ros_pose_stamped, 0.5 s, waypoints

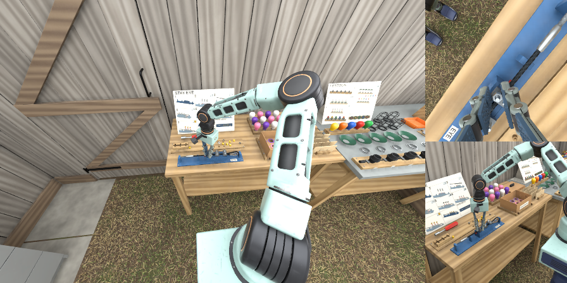R 511 92 82, 1 0 -100, 63 77 1, 18. Base. Camera 0 126 724, 68 -8 -73, -12 -99 0
pose: {position: {x: 0.5106, y: 0.0925, z: 0.0819}, orientation: {x: 0.337, y: 0.941, z: 0.002, w: 0.003}}
gripper: {position: 0.0179}
base: {forward: 0.0000, left: 0.0000, turn_left: 0.000}

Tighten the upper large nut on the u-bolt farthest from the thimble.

pose: {position: {x: 0.5093, y: 0.0842, z: 0.0818}, orientation: {x: -0.188, y: 0.982, z: 0.002, w: 0.003}}
gripper: {position: 0.0178}
base: {forward: 0.0000, left: -0.0003, turn_left: 0.000}
